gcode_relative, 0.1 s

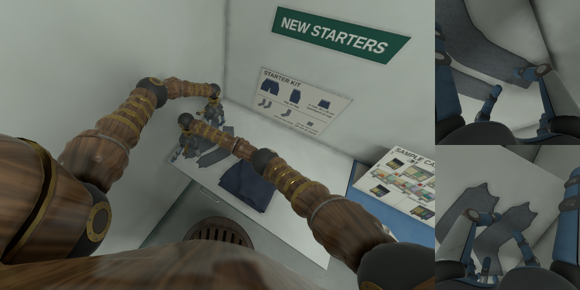R 573 251 858, -1 0 -100, 72 69 -1, 43, tips 0 -31 179, 143 0 160, 0 31 179, -146 0 157. L 824 163 849, 0 -1 -100, 20 98 -1, 44, tips 0 31 179, 146 0 158, 0 -32 179, -146 0 158. Base. Head 10 58. Camera 107 15 1736, 52 9 -85, 18 -98 0

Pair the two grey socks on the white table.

T1 G91 G1 X3.0 Y6.4 Z-3.7 A0.0 B0.0 C-1.0 S43.1
T2 G91 G1 X-0.3 Y1.7 Z-1.5 A-0.1 B0.1 C-0.6 S44.0
